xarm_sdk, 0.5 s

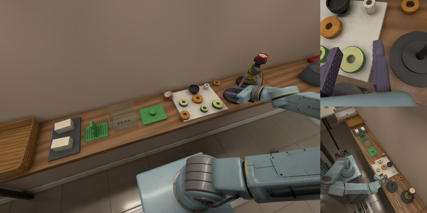R 358 -336 105, 84 30 -45, 34 -94 0, 43. Base. Camera 12 161 573, 60 -20 -78, -32 -95 0
arm.set_servo_cartesian([357.5, -336.0, 104.7, 179.6, -63.0, 20.1])
arm.set_gripper_position(511)
base.move(0.0, 0.0, 0.0)

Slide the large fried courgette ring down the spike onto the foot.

arm.set_servo_cartesian([397.1, -265.4, 92.1, 180.1, -42.5, 19.9])
arm.set_gripper_position(813)
